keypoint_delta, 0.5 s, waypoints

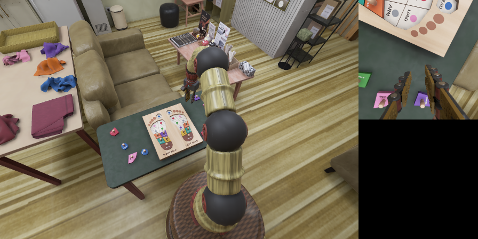R 77 878 765, -1 100 -1, -78 0 63, 28. Base. Camera 967, 0 83 56, 100 0 0

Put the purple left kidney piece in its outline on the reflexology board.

R561518585495500495506500507 B500500500
